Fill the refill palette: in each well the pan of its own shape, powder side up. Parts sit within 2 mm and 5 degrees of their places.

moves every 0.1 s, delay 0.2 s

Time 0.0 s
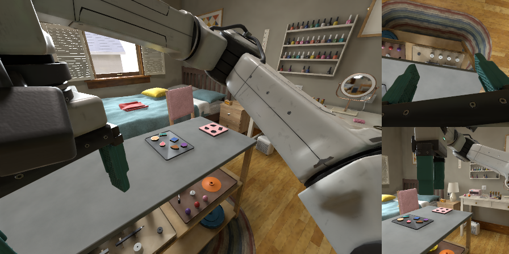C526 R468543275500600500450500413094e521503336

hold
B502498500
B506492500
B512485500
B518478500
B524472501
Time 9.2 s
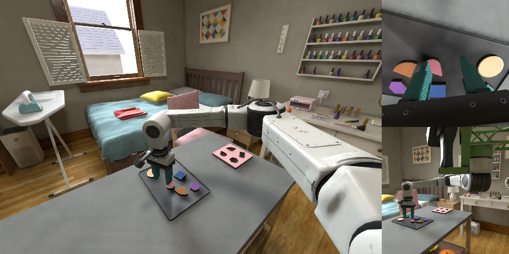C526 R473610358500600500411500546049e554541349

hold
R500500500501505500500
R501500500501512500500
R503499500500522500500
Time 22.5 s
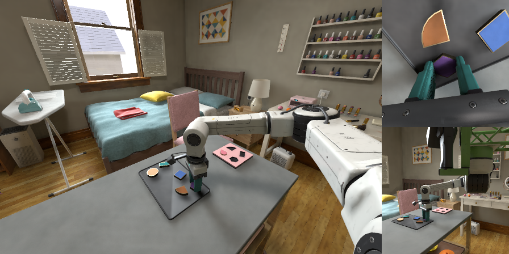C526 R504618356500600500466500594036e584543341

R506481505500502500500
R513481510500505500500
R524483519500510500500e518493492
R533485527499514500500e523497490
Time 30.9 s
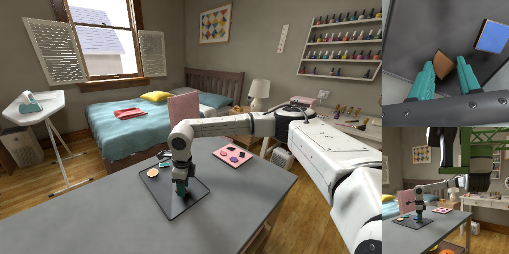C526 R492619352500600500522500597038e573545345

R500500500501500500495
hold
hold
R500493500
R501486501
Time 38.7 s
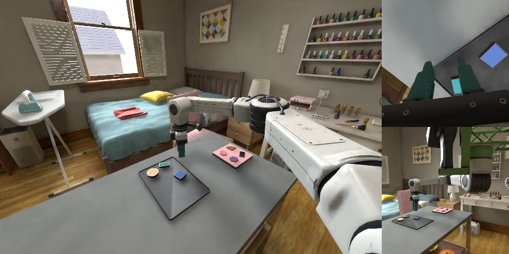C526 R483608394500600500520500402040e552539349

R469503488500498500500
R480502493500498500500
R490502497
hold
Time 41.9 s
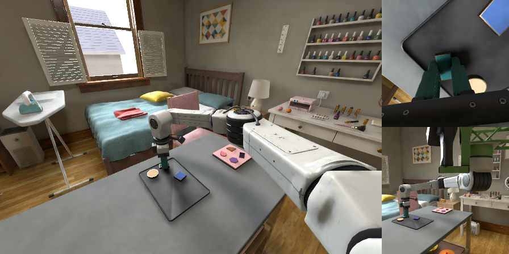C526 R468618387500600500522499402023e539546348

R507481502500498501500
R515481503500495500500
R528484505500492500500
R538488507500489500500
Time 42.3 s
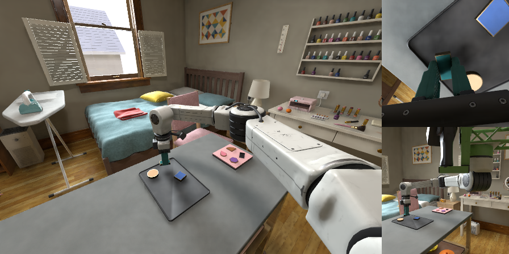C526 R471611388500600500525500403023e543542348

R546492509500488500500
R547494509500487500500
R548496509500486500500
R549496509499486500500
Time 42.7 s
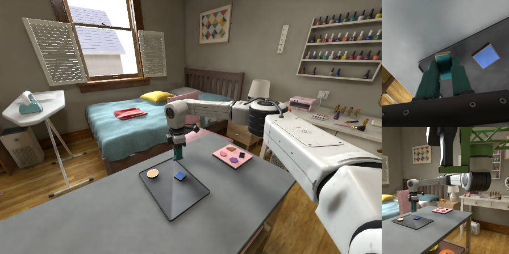C526 R489607392500600500542500409023e559539348

R549497510499486500500
R549497510500487500500
R549498510500487500500
R549499509500486499500
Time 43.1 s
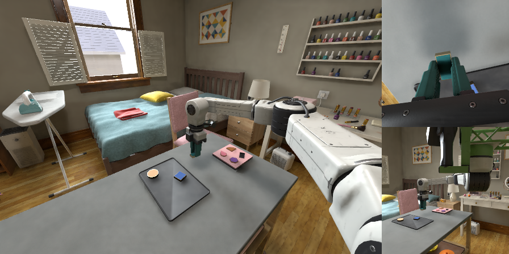C526 R511606396499600500560500420023e575539345

R548500509500486499500
R548501509500486500500
R549502510500487500500
R549502510500487500500
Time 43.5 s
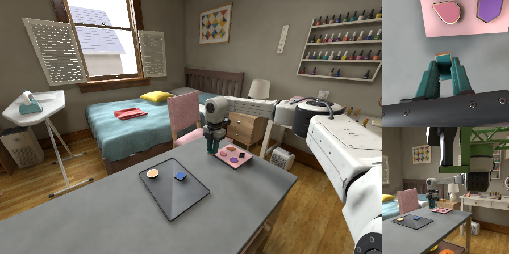C526 R531606400500600500575500434023e588538340

R549502509500486500500
R548503509501486500500
R546503509501487500500
R543503508500488499500
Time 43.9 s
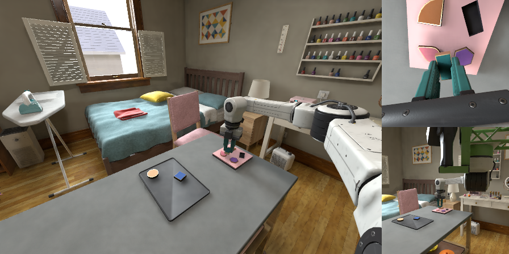C526 R552607405499600500587500451023e597539335

R532502506500491499500
R521501504500494500500
R510500502
R503500501
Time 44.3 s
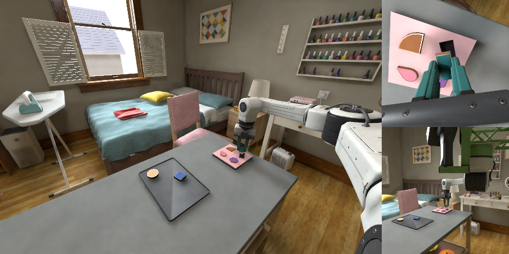C526 R567608407500600500593500463023e601540333

hold
hold
R500506500
R500512501
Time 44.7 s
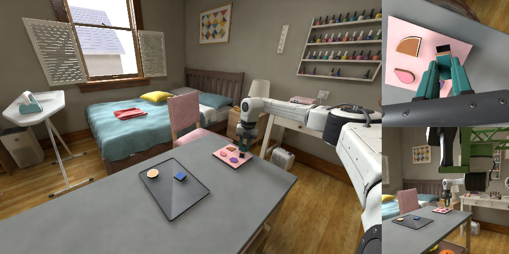C526 R567608408500600500593500464023e601540333

R500514501
R500512500
R500508500
R500505500
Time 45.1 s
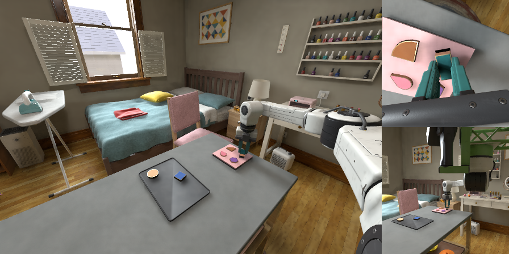C526 R567614408500600500593500464023e600543333

R500504500
R500504500
R499504500
R500505500
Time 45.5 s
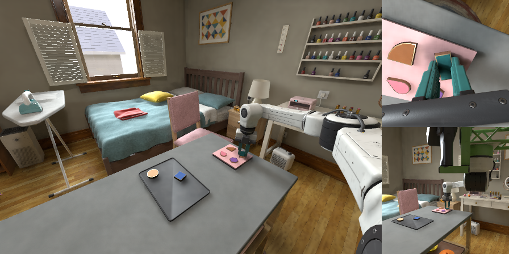C526 R567616408500600500593500464023e600544333

R500505500
hold
hold
R500501500500500500511
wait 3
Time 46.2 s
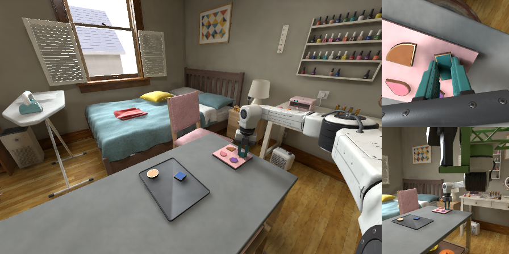C526 R567617408500600500593500464023e600545333

hold
hold
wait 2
R500493500
R500483501500500500540
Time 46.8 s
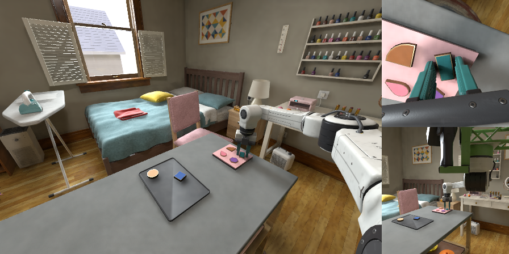C526 R567617408500600500593500464034e600545333

R497467504500500500540
R493455507500500500540
R489451512500500500540
R487455515500500500540
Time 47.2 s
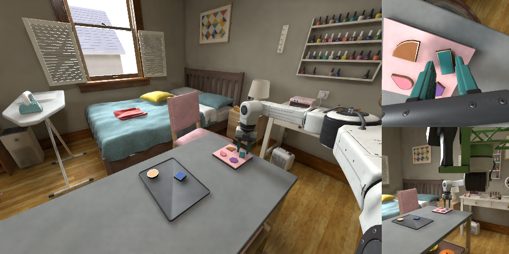C526 R566607409500600500593500464034e599538334

R487463515500500500540
R489472513500500500540
R493485508500500500536
hold
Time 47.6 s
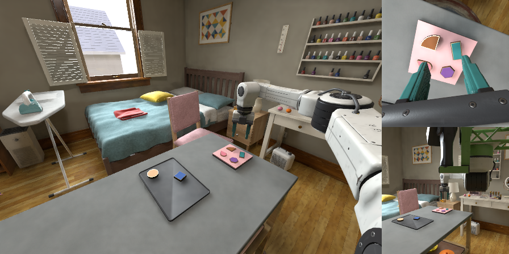C526 R561590415500600500593500464063e590530339

hold
hold
hold
hold
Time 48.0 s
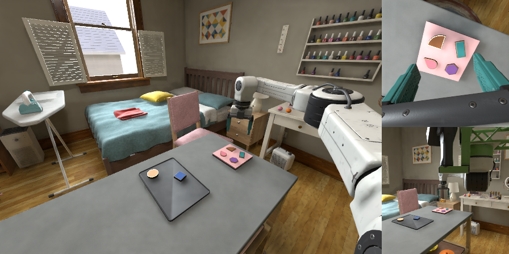C526 R560587416500600500593500464094e589529339

hold
hold
hold
R500499500
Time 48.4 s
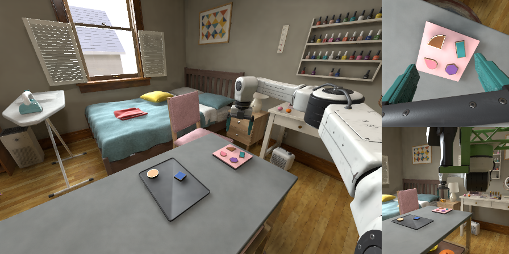C526 R560587416500600500593500464094e589529339

hold
hold
hold
hold
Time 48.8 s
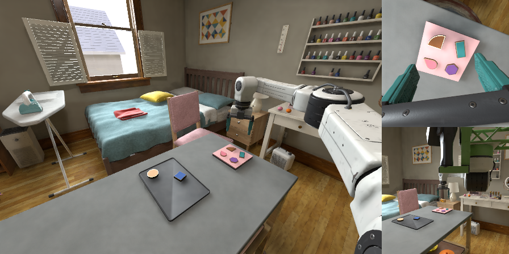C526 R560587417500600500593500464094e589529339

done
